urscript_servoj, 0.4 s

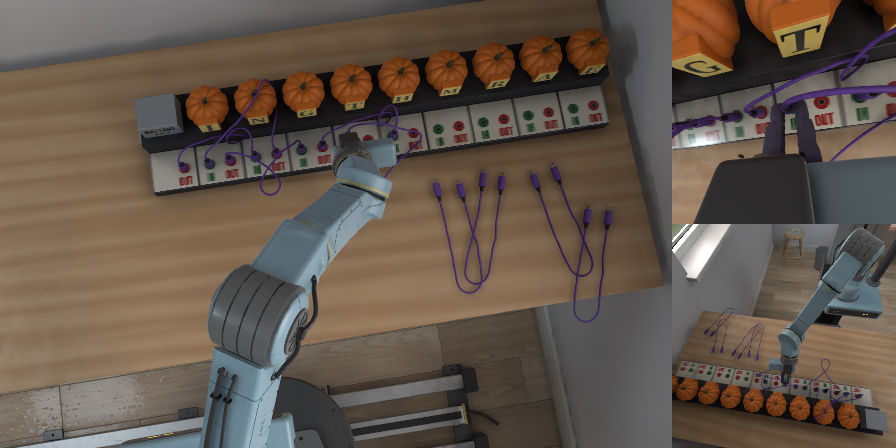R joints 22 47 -15 96 86 35 -121, 654 -291 79, 67 0 -74, -1 -100 -2, 11. Torso joints 531. Base. Camera 332 -216 1200, 15 -3 -99, -17 -99 0
servoj([0.3866, 0.8272, -0.2628, 1.6747, 1.5026, 0.6044, -2.1124])
rq_move(216)
set_torso([0.531])
set_base([0.000, 0.000, 0.0000])

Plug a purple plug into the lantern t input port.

servoj([0.3944, 0.8559, -0.2541, 1.6698, 1.5473, 0.6038, -2.1609])
rq_move(254)
